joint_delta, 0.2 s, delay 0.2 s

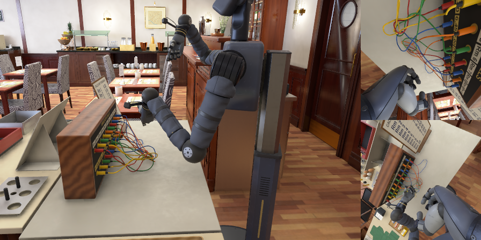R joints 79 56 -38 124 -70 96 -31, 396 -130 520, -2 91 -41, 32 -38 -87, 11, tips 17 29 106, 17 66 108, 6 43 74, -10 41 66, -21 39 59. L joints 15 7 -23 117 36 -86 170, 507 -9 241, 62 -77 -13, 21 0 98, 11, tips 17 -29 106, 18 -66 108, 6 -43 74, -10 -40 67, -21 -39 60. Torso joints 789. Camera -27 1197 635, 25 -92 -31, -96 -26 1

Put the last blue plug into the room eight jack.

R501500500501500500501501t500500500i499500500m500501499r500500500l501500500 L560580527538634337438501t500500500i499499500m500500500r500500500l500500500
